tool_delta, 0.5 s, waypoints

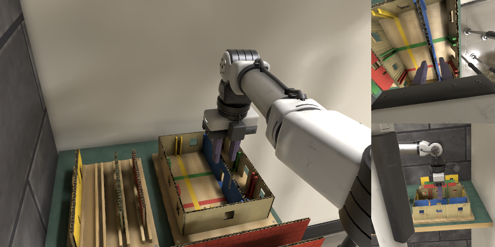R 116 422 511, 0 100 0, 96 0 27, 30. Base. Camera 521, 3 55 84, 100 -6 0

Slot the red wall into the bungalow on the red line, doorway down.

R501300493500500500500
